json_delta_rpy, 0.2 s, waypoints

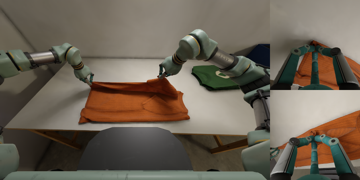R 535 -159 971, 39 20 -90, -80 -40 -44, 1, tips 0 -9 144, 7 3 144, -8 2 144. L 582 323 868, 16 0 -99, 85 -51 14, 2, tips 0 9 144, 7 -3 144, -9 -5 144. Base. Head 0 48. Camera 105 0 1321, 67 0 -75, 0 -100 0

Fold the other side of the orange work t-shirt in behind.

{"right": {"position": {"x": 48.1, "y": 0.0, "z": 11.8}, "rotation": {"roll": -1.3, "pitch": 2.7, "yaw": -0.2}, "grip": 0.10, "thumb": {"thumb_x": 0.0, "thumb_y": 17.4, "thumb_z": -10.9}, "index": {"index_x": -23.9, "index_y": -12.2, "index_z": -18.2}, "middle": {"middle_x": 22.6, "middle_y": -10.6, "middle_z": -16.9}}, "left": {"position": {"x": 12.1, "y": 0.8, "z": 3.0}, "rotation": {"roll": 0.0, "pitch": -1.0, "yaw": 0.0}, "grip": 0.08, "thumb": {"thumb_x": 0.0, "thumb_y": -16.7, "thumb_z": -10.1}, "index": {"index_x": -21.8, "index_y": 11.8, "index_z": -17.0}, "middle": {"middle_x": 23.1, "middle_y": 13.7, "middle_z": -17.1}}, "base": {"forward": 0.5, "left": 0.0, "turn_left": 0.0}, "head": {"pan": -0.1, "tilt": 0.0}}
